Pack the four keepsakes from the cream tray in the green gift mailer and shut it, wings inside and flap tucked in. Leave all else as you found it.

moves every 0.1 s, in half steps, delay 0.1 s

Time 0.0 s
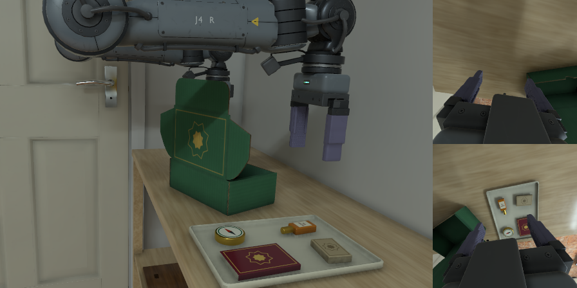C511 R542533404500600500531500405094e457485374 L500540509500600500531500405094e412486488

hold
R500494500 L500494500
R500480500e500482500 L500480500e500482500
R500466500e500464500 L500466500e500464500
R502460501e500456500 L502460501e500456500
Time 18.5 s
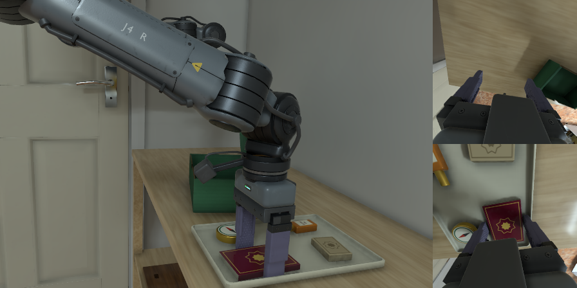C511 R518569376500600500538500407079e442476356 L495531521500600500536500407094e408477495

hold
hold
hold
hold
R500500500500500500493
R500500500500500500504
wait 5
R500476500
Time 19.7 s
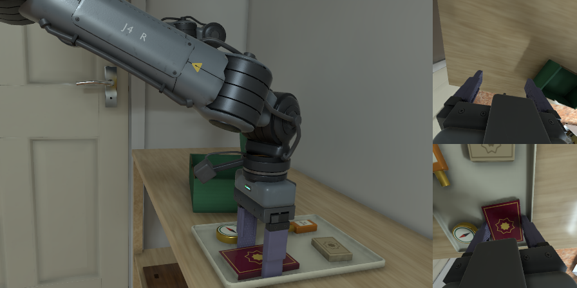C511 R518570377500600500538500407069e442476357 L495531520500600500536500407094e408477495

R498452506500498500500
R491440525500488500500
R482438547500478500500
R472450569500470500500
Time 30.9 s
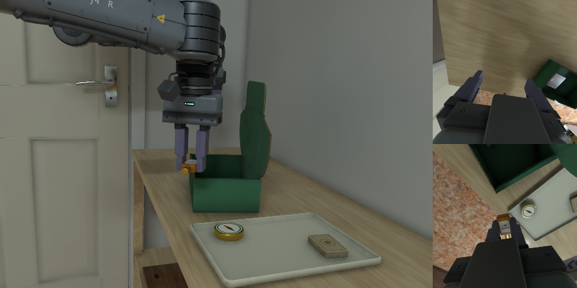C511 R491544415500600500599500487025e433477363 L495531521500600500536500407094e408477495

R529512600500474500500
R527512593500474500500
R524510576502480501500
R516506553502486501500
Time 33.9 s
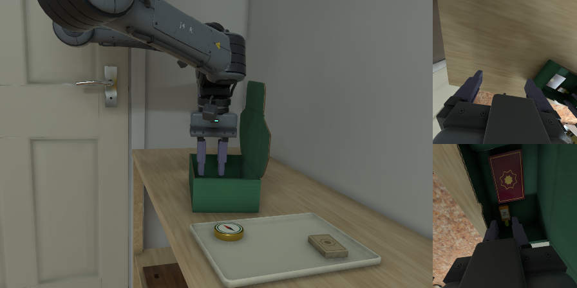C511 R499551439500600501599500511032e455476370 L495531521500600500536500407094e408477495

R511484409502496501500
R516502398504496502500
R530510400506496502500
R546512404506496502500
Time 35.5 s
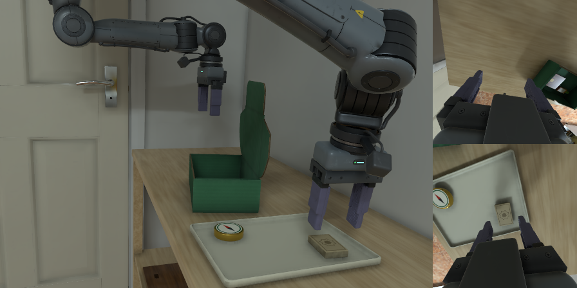C511 R549559388496599515598500522058e485462355 L495531521500600500536500407094e408477495

hold
hold
R497512512
R494524519
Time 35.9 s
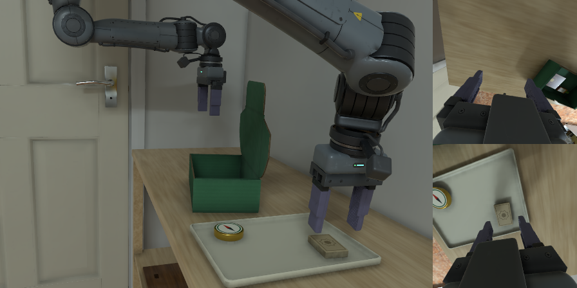C511 R549560388497599515598500522058e484462355 L495531520500600500536500407094e408477495

R495534517
R497538507
R498534504
R499526502
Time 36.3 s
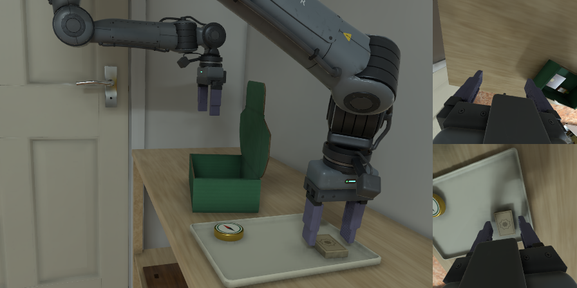C511 R548568391497599515598500522058e486462360 L495531520500600500536500407094e408477495

R500514500
hold
hold
R498502499500500500475
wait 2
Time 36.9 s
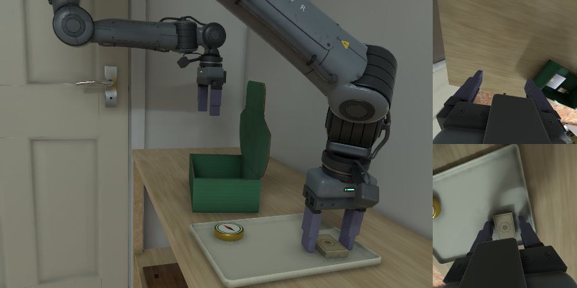C511 R548569391497599515598500522058e487462361 L495531521500600500536500407094e408477495

hold
hold
hold
hold
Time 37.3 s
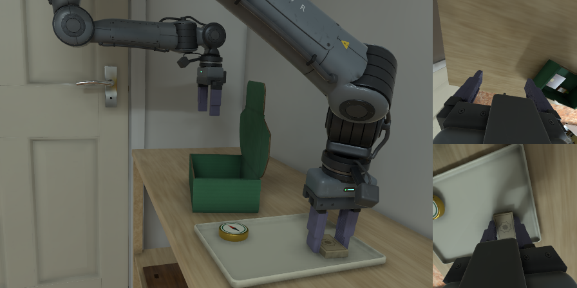C511 R548569391497599515598500522039e487462361 L495531520500600500536500407094e408477495

R500502500500500500493
R500502500500500500504
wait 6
R498478499
R493452501500502500500
R471438507500518500500e441526461
R442438512500534500500
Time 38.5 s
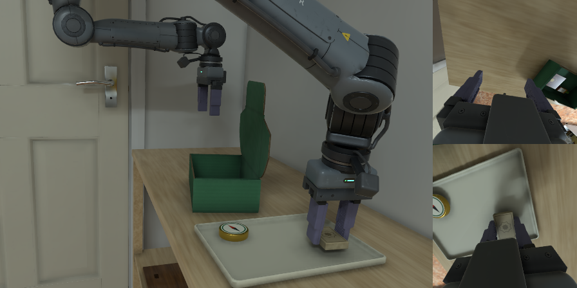C511 R547562391497599515598500519039e480465355 L495531520500600500536500407094e408477495

R416452518501546503500
R406462520501554503500
R403468523500560500500
R403470528500562500500e375526511
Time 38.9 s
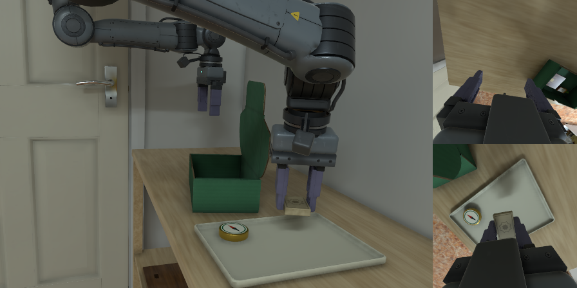C511 R529551395503599515598500483039e456472350 L495531520500600500536500407094e408477495

R413474539500564500500
R431480553500566500500
R450488570502566501500
R467494582500564500500
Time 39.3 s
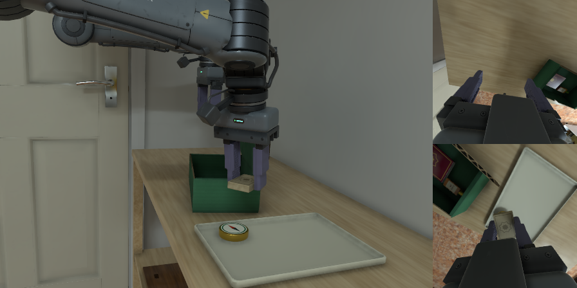C511 R512546405510599512578500438039e435475356 L494531520500600500536500407094e408477495

R485500594500562500500
R496506601500562500500
R504506602500560500500
R504508596501556498500
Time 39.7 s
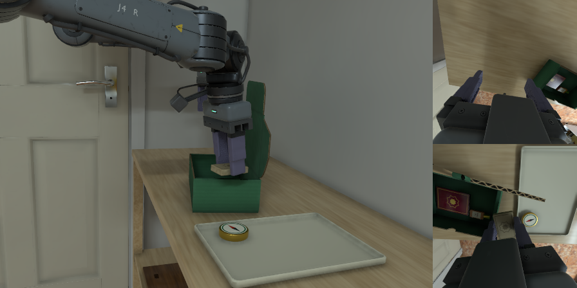C511 R508547426514599506541500409039e441477361 L495531520500600500536500407094e408477495

R504506576501544498500
R504504552500530500500
R501502527502516501500
hold
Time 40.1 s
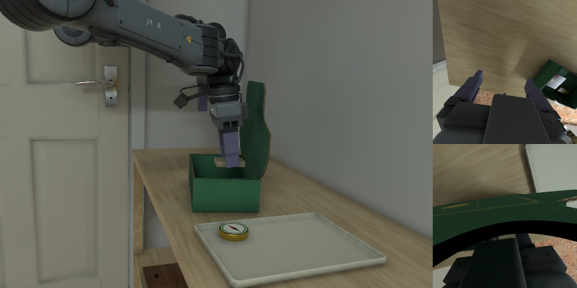C511 R509548441515599502512500401039e448477368 L495531521500600500536500407094e408477495

hold
hold
R502516501
R504536500
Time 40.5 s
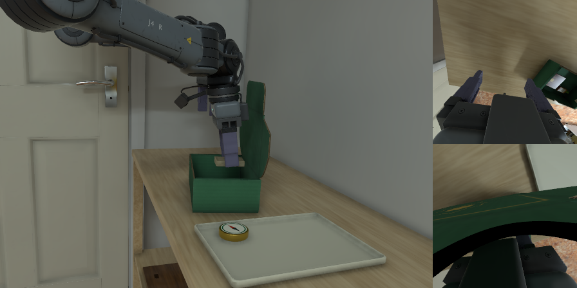C511 R509548441515599502511500401039e448477368 L495531520500600500536500407094e408477495

R509554500
R511564500
R508562501
R506554501
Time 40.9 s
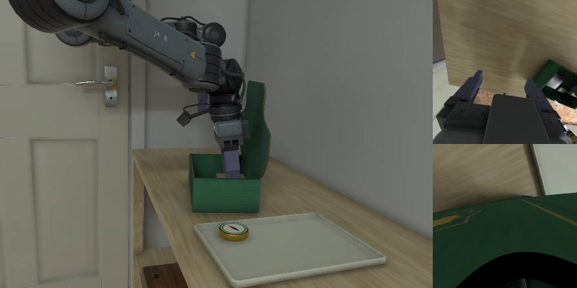C511 R511561441515599502511500401039e451477372 L495531520500600500536500407094e408477495

R504540500
R502526501500500500510
R500514500500500500507e511498500
hold
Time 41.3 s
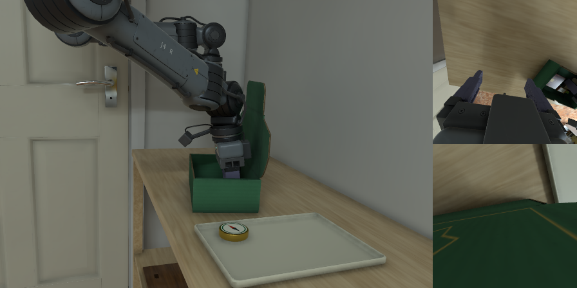C511 R512569441515599502511500401039e454477374 L495531520500600500536500407094e408477495

hold
hold
hold
hold
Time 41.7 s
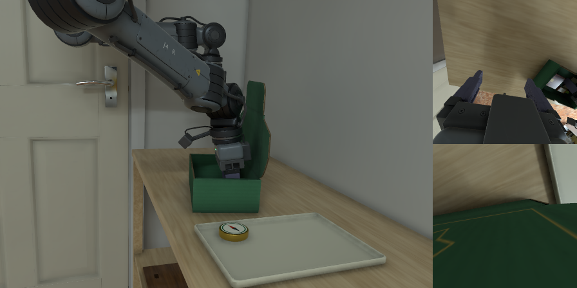C511 R512569441515599502511500401046e454477374 L495531521500600500536500407094e408477495

hold
R496476498
R494450499
R492426499
R491414496500502500522
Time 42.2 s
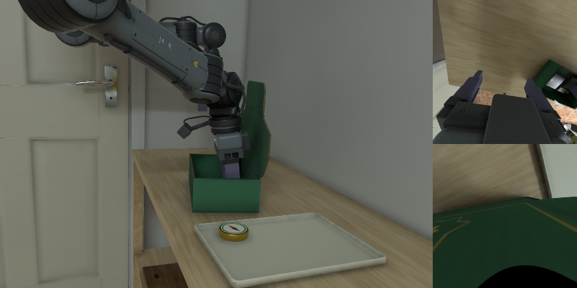C511 R511559441515599502511500401046e451477370 L495531520500600500536500407094e408477495

R491424470499514502500
R492440442500530504500
R493464416500544504500
R493486401502554505500
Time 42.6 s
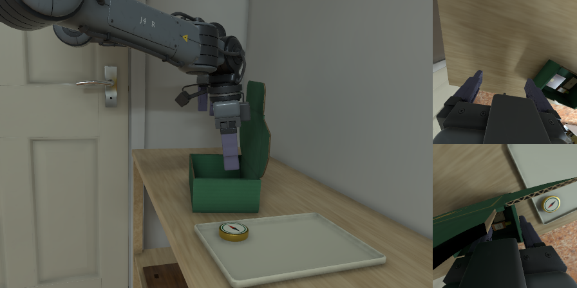C511 R509546429513599500490501400068e441477364 L495531520500600500536500407094e408477495

R495510395501556507500
R495528400501554507500
R497542407500550504500
R495548417500546504500
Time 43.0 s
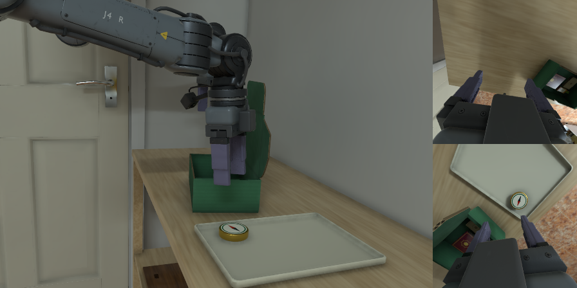C511 R508551407508600497451501413068e428476363 L495531521500600500536500407094e408477495

R497546442499532502500
R498540469499516502500
R501522487500506500500
R501506498
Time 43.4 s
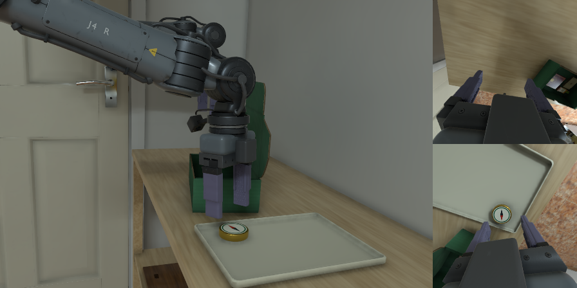C511 R507559398505600496438500422068e426476365 L495531521500600500536500407094e408477495

hold
hold
R509512500500502500503
R517526501
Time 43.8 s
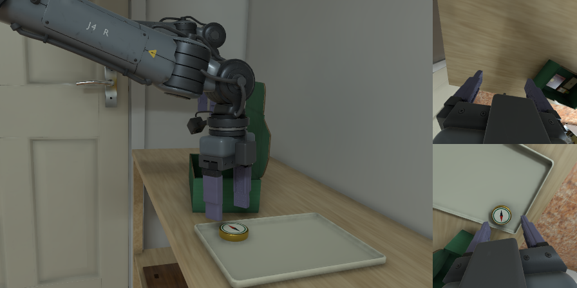C511 R508560398506600496437500422068e427476365 L494531520500600500536500407094e408477495

R515534500
R507536499
R500534500
R499526502
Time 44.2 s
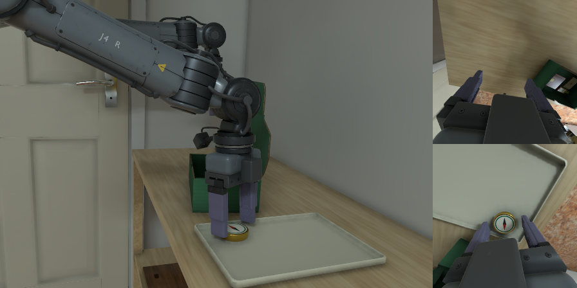C511 R510568398505600496437500422071e430477367 L495531520500600500536500407094e408477495

R500512500
hold
R498500499500500500474
hold
hold
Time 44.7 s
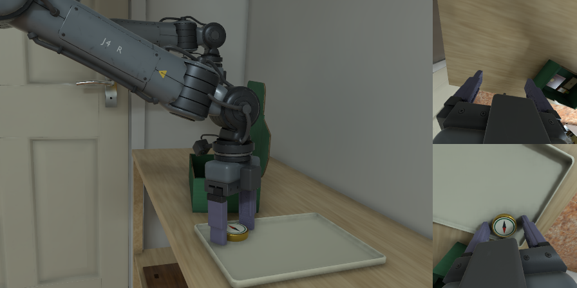C511 R510569398505600496437500422071e431477368 L495531520500600500536500407094e408477495

hold
hold
hold
hold
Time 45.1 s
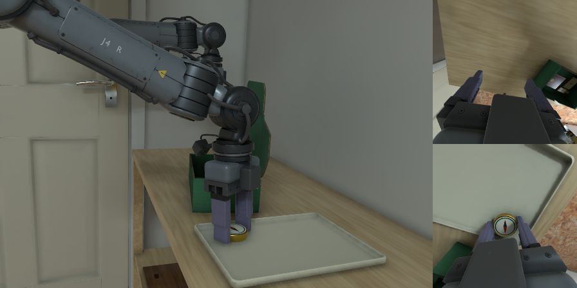C511 R510569398506600496437500422050e431477368 L495531520500600500536500407094e408477495

hold
R502500501500500500494
hold
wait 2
R500480500
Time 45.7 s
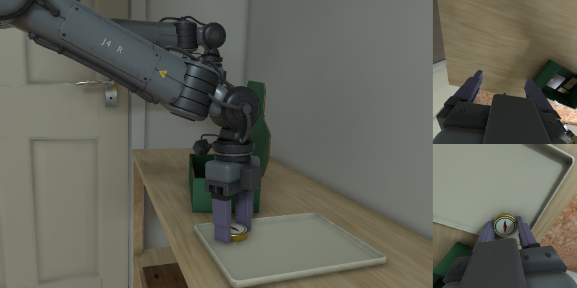C511 R510569398506600496437500422050e431477368 L495531520500600500536500407094e408477495

R499456502
R498436514500496500500
R495426531500488500500
R495426552499482502500
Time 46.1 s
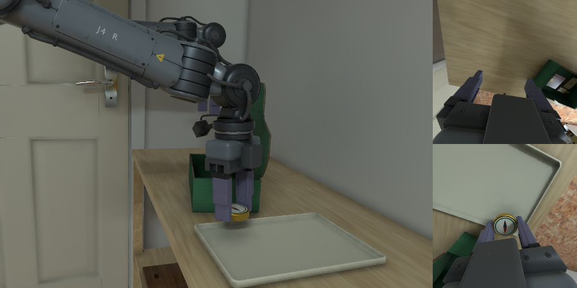C511 R509556402506600496440501420050e428477365 L495531520500600500536500407094e408477495

R493432567499476502500
R494436574500474500500
R492440575500472500500
R491448581500472500500
